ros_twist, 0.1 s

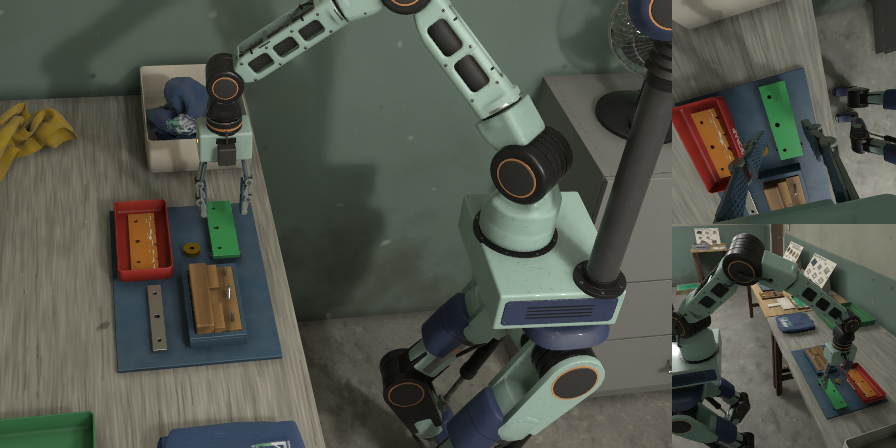R 531 -202 87, 0 0 -100, -100 -6 0, 62. Base. Camera 627 1343 1365, -15 -75 -65, -99 13 8

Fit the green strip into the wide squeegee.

twist: {linear: {x: 0.008, y: -0.004, z: -0.081}, angular: {x: -0.08, y: 0.02, z: 0.00}}
gripper: {position: 0.059}
cmd_vel: {linear: {x: 0.000, y: 0.000}, angular: {z: 0.00}}
